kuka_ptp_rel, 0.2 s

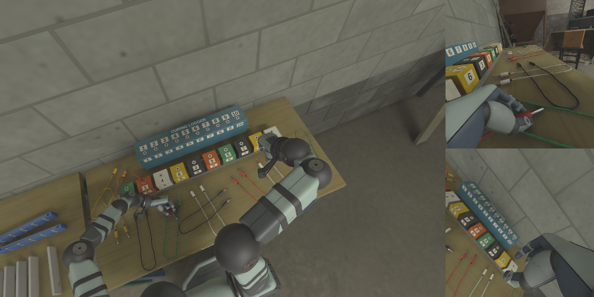R joints 165 -11 -74 100 -76 -35 2, 390 -382 1234, 0 0 -100, 100 0 0, 15, tips 13 20 104, 12 59 106, 5 36 62, -8 34 55. L joints 89 20 52 68 10 -55 -69, 461 25 812, -63 -22 -74, -32 95 -1, 2, tips 13 -28 105, 13 -50 106, 5 -37 56, -8 -34 51. Torso joints 702. Base. Camera 120 -172 1915, 45 -12 -89, -38 -92 -6

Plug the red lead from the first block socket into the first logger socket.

R: PTP_REL {A1 0.04, A2 -0.03, A3 -0.04, A4 0.06, A5 -0.02, A6 -0.01, A7 -0.04}
R: GRIP(15.3)
L: PTP_REL {A1 1.02, A2 0.53, A3 0.17, A4 1.38, A5 0.27, A6 0.34, A7 0.45}
L: GRIP(0.0)
L: SET_middle({middle_x 0.0, middle_y -0.1, middle_z -1.0})
L: SET_ring({ring_x 0.0, ring_y -0.5, ring_z -1.1})
